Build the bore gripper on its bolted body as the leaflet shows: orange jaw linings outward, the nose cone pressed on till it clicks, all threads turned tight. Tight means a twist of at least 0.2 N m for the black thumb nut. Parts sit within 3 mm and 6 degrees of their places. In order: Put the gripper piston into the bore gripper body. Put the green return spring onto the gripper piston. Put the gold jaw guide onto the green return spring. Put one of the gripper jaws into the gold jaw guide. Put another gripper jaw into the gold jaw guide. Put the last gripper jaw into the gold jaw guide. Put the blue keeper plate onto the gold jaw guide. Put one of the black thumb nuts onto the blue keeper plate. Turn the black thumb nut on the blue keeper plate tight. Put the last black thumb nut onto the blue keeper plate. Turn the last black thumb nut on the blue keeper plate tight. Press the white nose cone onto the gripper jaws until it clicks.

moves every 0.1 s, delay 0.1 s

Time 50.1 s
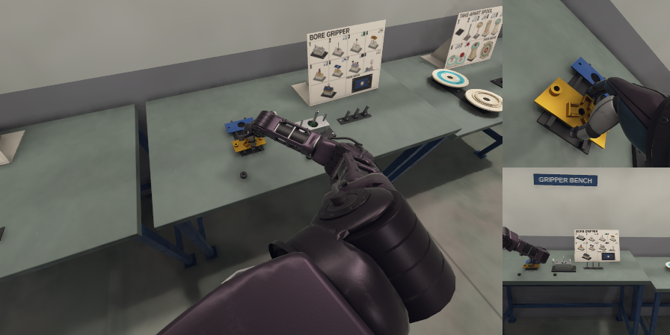C556 R499649384497600499467500594056t512504605i520572605m505573605r492534550l482533545e559596318

R512457502t501511500i499494500r500501498l500501499
R520455504
R530457506500500501500
R536463508e528468499
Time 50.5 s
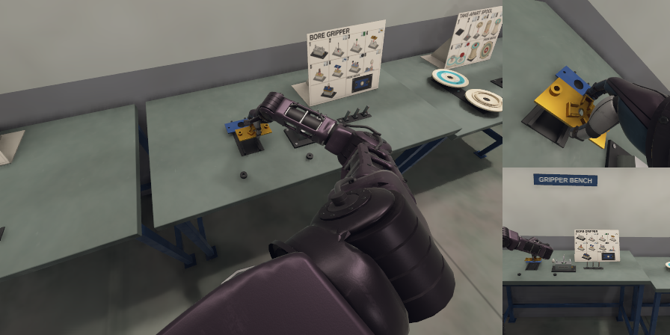C556 R506632386497600499467500594056t513504605i520572605m505572605r492534548l482534544e565589320

R540468509500500500500e527466498
R543472510r499501499l500501499
R545476510
R546480510
